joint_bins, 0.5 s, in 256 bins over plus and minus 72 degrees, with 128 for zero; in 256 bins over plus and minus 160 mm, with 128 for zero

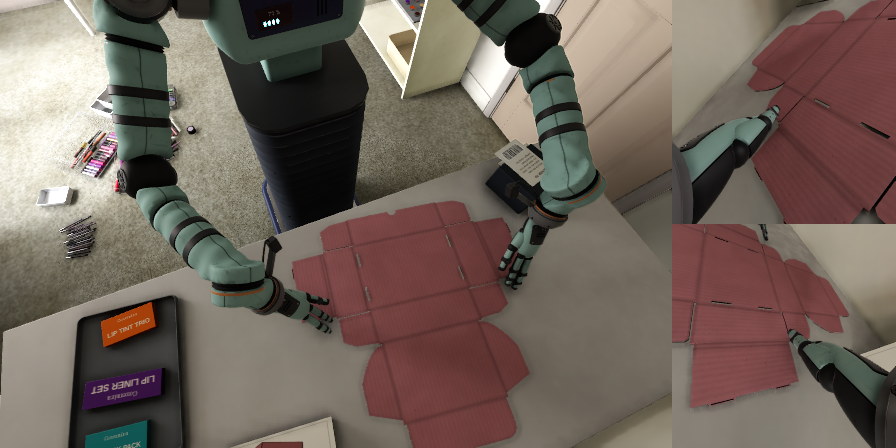R joints 39 30 -24 81 79 -94 26, 521 -176 827, -31 0 -95, 80 54 -26, 23, tips 47 87 63, 22 118 85, 3 128 86. L joints 53 49 -50 63 97 -67 20, 576 290 825, -30 -8 -95, -91 31 26, 25, tips 46 -87 62, 22 -120 82, 3 -128 86. Torso joints 276. Base. Camera 656 -141 1473, -38 15 -91, 36 93 0

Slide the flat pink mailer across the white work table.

127 127 128 125 126 131 124 74 128 128 128 128 128 128 128 128 128 127 125 128 124 127 130 125 80 128 128 128 128 127 127 128 128 128 128 128 128 128
